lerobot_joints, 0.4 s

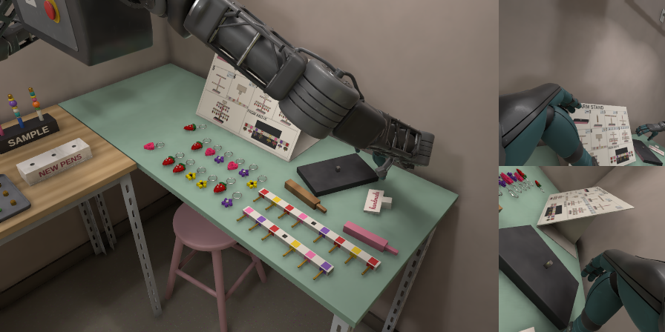R joints 15 64 -43 63 146 -52 -129, 476 -484 68, 37 14 -92, 31 91 27, 90, tips 15 -6 124, 21 99 125, 4 99 125, -12 100 122. L joints -53 4 40 140 109 -69 -29, 242 254 311, 15 -84 -52, -92 7 -38, 96, tips 15 12 123, 21 -106 124, 4 -106 125, -13 -107 122. Torso joints 495. Base. Camera -384 -845 724, 57 55 -61, 69 -72 0
{"right_j1.pos": 15.0, "right_j2.pos": 64.3, "right_j3.pos": -42.6, "right_j4.pos": 62.9, "right_j5.pos": 145.9, "right_j6.pos": -52.3, "right_j7.pos": -128.8, "right_grip.pos": 93, "right_thumb_x.pos": 14.9, "right_thumb_y.pos": -5.6, "right_thumb_z.pos": 124.4, "right_index_x.pos": 21.5, "right_index_y.pos": 98.8, "right_index_z.pos": 125.0, "right_middle_x.pos": 4.1, "right_middle_y.pos": 99.3, "right_middle_z.pos": 125.4, "right_ring_x.pos": -12.4, "right_ring_y.pos": 99.9, "right_ring_z.pos": 121.9, "left_j1.pos": -52.5, "left_j2.pos": 4.2, "left_j3.pos": 40.0, "left_j4.pos": 140.3, "left_j5.pos": 109.2, "left_j6.pos": -69.1, "left_j7.pos": -28.6, "left_grip.pos": 100, "left_thumb_x.pos": 15.1, "left_thumb_y.pos": 12.0, "left_thumb_z.pos": 123.1, "left_index_x.pos": 21.1, "left_index_y.pos": -105.7, "left_index_z.pos": 124.2, "left_middle_x.pos": 4.0, "left_middle_y.pos": -106.2, "left_middle_z.pos": 125.3, "left_ring_x.pos": -12.5, "left_ring_y.pos": -106.9, "left_ring_z.pos": 121.5, "t1.pos": 495.2, "forward.pos": 0.0, "left.pos": 0.0, "turn_left.pos": 0.0}

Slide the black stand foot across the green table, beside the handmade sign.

{"right_j1.pos": 15.6, "right_j2.pos": 60.8, "right_j3.pos": -42.6, "right_j4.pos": 59.9, "right_j5.pos": 144.7, "right_j6.pos": -51.3, "right_j7.pos": -129.5, "right_grip.pos": 93, "right_thumb_x.pos": 15.1, "right_thumb_y.pos": -5.4, "right_thumb_z.pos": 124.2, "right_index_x.pos": 21.4, "right_index_y.pos": 98.9, "right_index_z.pos": 125.0, "right_middle_x.pos": 4.0, "right_middle_y.pos": 98.5, "right_middle_z.pos": 125.2, "right_ring_x.pos": -12.6, "right_ring_y.pos": 99.1, "right_ring_z.pos": 121.7, "left_j1.pos": -52.5, "left_j2.pos": 4.3, "left_j3.pos": 40.1, "left_j4.pos": 140.2, "left_j5.pos": 109.3, "left_j6.pos": -69.2, "left_j7.pos": -28.6, "left_grip.pos": 100, "left_thumb_x.pos": 15.0, "left_thumb_y.pos": 11.9, "left_thumb_z.pos": 123.1, "left_index_x.pos": 21.1, "left_index_y.pos": -105.6, "left_index_z.pos": 124.2, "left_middle_x.pos": 4.0, "left_middle_y.pos": -106.2, "left_middle_z.pos": 125.3, "left_ring_x.pos": -12.6, "left_ring_y.pos": -106.9, "left_ring_z.pos": 121.5, "t1.pos": 495.1, "forward.pos": -0.1, "left.pos": 0.0, "turn_left.pos": 0.0}
